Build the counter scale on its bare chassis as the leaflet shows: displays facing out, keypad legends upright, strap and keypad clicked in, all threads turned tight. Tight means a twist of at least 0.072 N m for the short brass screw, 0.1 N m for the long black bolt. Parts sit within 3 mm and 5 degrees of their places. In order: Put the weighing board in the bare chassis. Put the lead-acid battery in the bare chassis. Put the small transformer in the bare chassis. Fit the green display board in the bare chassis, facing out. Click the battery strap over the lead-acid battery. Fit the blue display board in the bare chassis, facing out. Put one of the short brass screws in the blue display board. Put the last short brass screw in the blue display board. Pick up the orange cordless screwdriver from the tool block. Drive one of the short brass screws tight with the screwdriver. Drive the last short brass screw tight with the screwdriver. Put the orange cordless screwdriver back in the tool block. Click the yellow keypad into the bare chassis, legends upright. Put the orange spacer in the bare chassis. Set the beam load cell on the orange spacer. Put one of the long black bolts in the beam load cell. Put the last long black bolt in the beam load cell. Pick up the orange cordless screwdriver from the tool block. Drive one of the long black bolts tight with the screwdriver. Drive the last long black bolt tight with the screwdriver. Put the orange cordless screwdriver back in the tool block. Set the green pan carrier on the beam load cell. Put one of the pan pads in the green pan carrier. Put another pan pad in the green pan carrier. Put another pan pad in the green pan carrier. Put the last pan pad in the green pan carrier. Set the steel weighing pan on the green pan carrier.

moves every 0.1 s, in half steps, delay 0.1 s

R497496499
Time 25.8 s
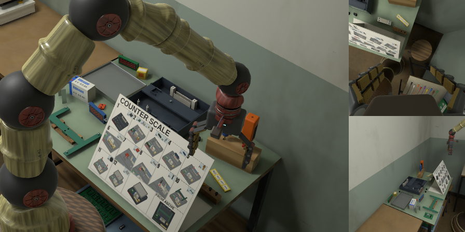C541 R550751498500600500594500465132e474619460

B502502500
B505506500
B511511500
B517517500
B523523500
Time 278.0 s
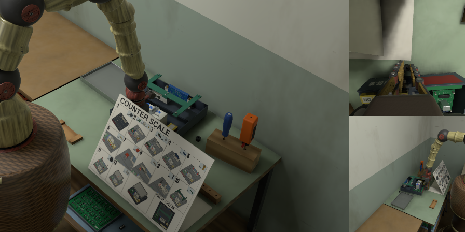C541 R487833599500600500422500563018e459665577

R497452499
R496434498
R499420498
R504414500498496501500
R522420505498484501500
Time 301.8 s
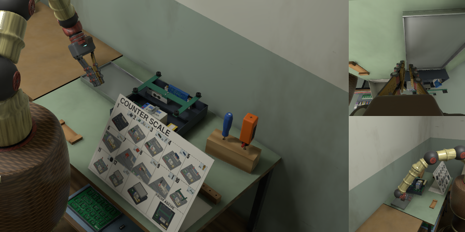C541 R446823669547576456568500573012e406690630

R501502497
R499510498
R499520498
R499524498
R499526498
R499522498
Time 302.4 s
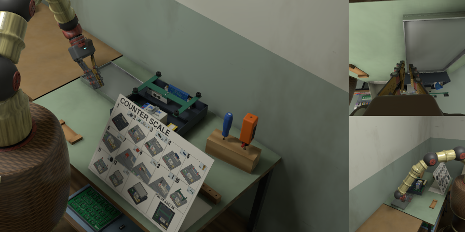C541 R446827669547576456568500573012e406694631

R499514498
R501508497
hold
hold
R501496497501500502487
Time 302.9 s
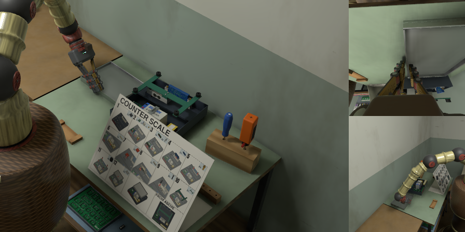C541 R445831669547576456568500573012e406698631

hold
hold
hold
hold
hold
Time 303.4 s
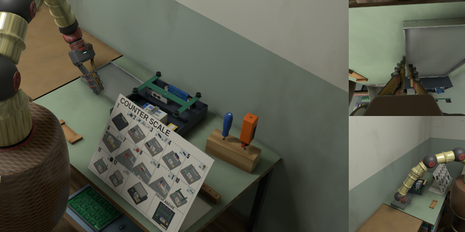C541 R445831669547577456568500573007e406697631

hold
hold
hold
hold
R501486497
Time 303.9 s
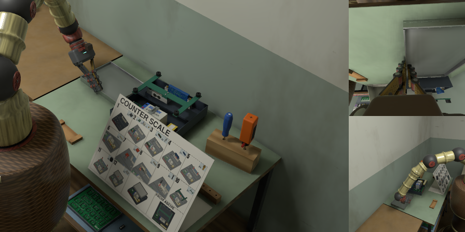C541 R445831669547577456568501573002e406697631

R501474497
R503452498
R502434496
R500416500
R499408498
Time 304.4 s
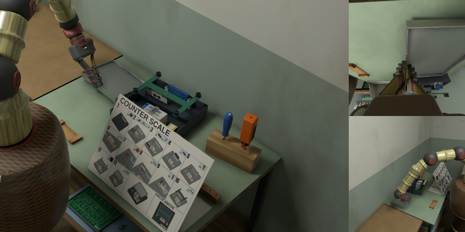C541 R446824669546577456568501573002e406690630

R501406497
R503410498
R513416490501500497500
R527422479502498496500
R549432461502496496500
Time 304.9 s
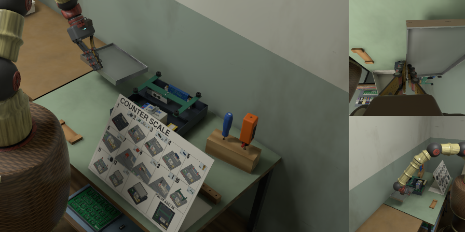C541 R446802669546577456568501574002e406673624

R568442447503496498500
R584458435503494498500
R593470429502494496500
R595482426501494495500
R598490426504492495500
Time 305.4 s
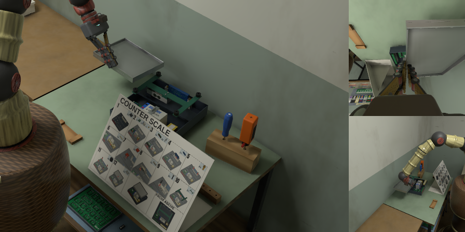C541 R464789655549578460564499577002e414657612

R598496426504492495500
R597498425504492495500
R595506426502494496500
R591516430502494496500
R577526442502494496500
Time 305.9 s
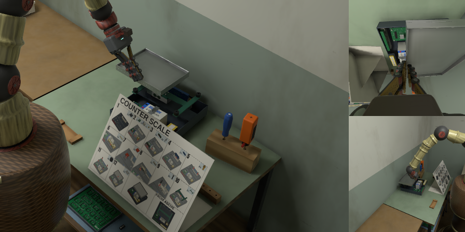C541 R490790636553577465559496581002e427651601

R559530455504494495500
R536526471
R517518485
R502506496
hold
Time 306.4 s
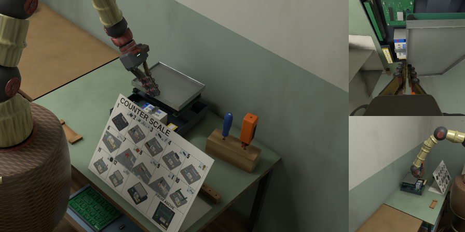C541 R504797625555577468556495583002e436655598

hold
hold
Re496514500
R500496500503500498500
R500498500
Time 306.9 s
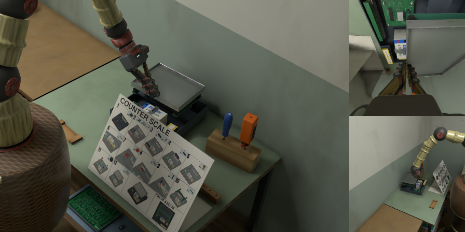C541 R504798625555577468556495583002e436655598

R496502498
R495508499502500496500
R493514500
R495518499
R497516499
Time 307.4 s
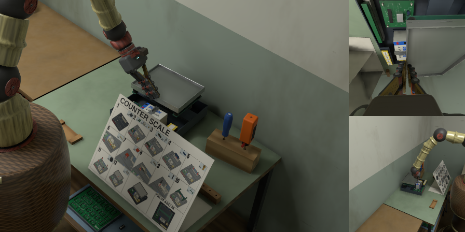C541 R503800625556577468556494583002e436658599

R499510498
R499506498
hold
hold
hold
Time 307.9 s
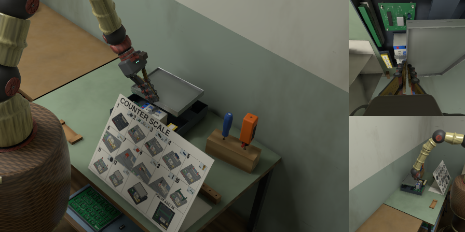C541 R503804625556577468556493583002e437660600

hold
R497496499
hold
hold
R496494498
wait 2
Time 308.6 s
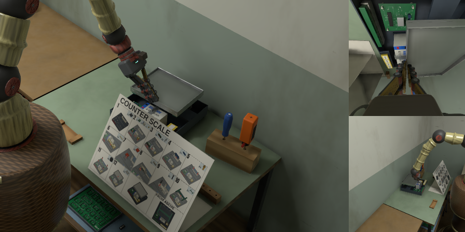C541 R503804625556577468556493583002e437660600

hold
hold
R500498500500500500510
hold
R499496498
hold
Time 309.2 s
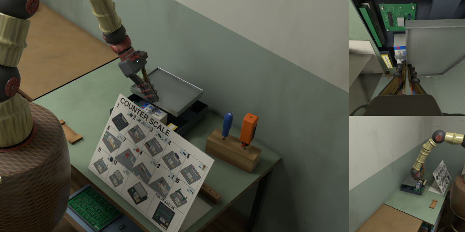C541 R503804626556577468556494583007e437661600

hold
hold
hold
R499492498
R499484498
R497468499
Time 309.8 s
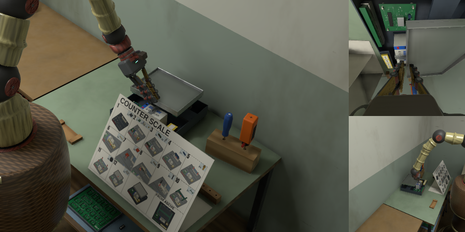C541 R503804625556577468556494583016e437660600

R495456499500500500540
R488438503500500500540
R481426507500500500540
R473416514500500500540
R467414515500502500540
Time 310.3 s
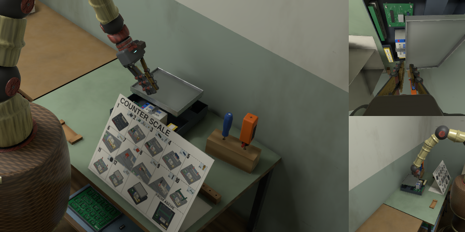C541 R501791627556577469555493583016e433651596

R469416514500502500540
R472428512498500501537
R480446510
R489466505
R496484500500502500500
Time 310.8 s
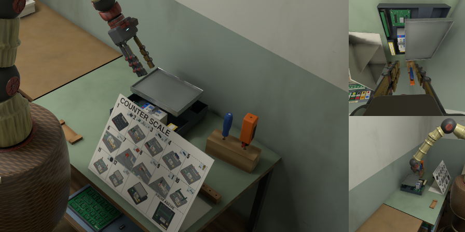C541 R493772631556577469555493583048e425639590

hold
hold
hold
R500496496
hold
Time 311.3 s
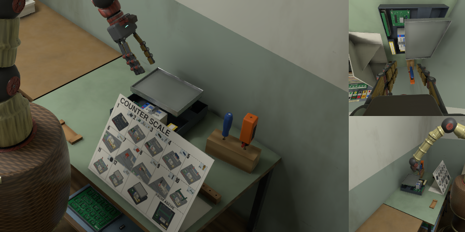C541 R493771631556577468556493583060e424638589

hold
hold
hold
hold
R501496497
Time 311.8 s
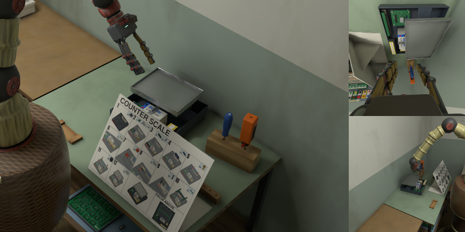C541 R493771631556577468556493583060e424638589

hold
R501498497
R501498497
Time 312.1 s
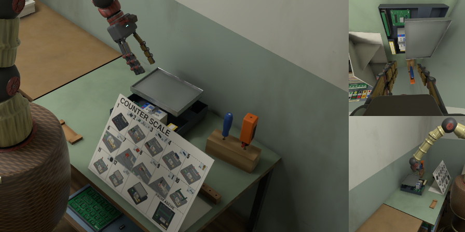C541 R493771631556577468556493583060e424638589

hold
hold
hold
hold
hold
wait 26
done
